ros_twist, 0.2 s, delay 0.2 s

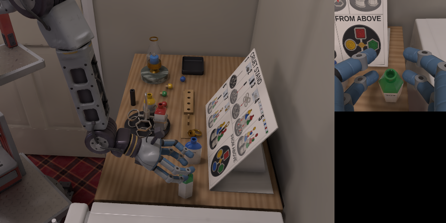R 791 301 122, 65 61 -45, 68 -73 0, 36, tips 18 -26 146, 18 26 147, -18 26 147, -18 -26 147. Base. Camera 1194 -200 827, -54 56 -62, 72 69 0

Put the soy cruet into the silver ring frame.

twist: {linear: {x: 0.003, y: 0.000, z: -0.001}, angular: {x: 0.00, y: 0.00, z: 0.00}}
gripper: {position: 0.036}
thumb: {thumb_x: 0.000, thumb_y: 0.000, thumb_z: 0.000}
index: {index_x: 0.000, index_y: 0.000, index_z: 0.000}
middle: {middle_x: 0.000, middle_y: 0.000, middle_z: 0.000}
ring: {ring_x: 0.000, ring_y: 0.000, ring_z: 0.000}
cmd_vel: {linear: {x: 0.000, y: 0.000}, angular: {z: 0.00}}
